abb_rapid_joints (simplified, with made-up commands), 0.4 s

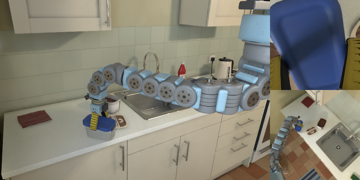R joints -4 30 26 1 -4 -30 -8, 662 -418 90, -1 -11 -99, -65 -75 9, 90. Torso joints 299. Base. Camera 807 535 658, -31 -88 -37, -94 33 1
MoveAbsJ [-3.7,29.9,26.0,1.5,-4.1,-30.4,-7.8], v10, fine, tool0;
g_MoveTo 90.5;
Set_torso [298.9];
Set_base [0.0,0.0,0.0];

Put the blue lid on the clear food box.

MoveAbsJ [-6.4,29.1,28.0,1.5,-3.2,-29.4,-15.3], v50, fine, tool0;
g_MoveTo 81.8;
